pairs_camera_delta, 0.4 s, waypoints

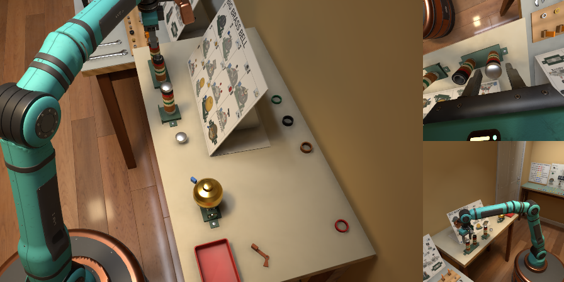R -197 -345 1275, 0 58 81, -18 -80 57, 53. Camera 959, 0 -58 -81

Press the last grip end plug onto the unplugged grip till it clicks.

position x=+6 y=-15 z=-52 rotation rx=+0.1 ry=+4.4 rz=+6.2 grip=-1
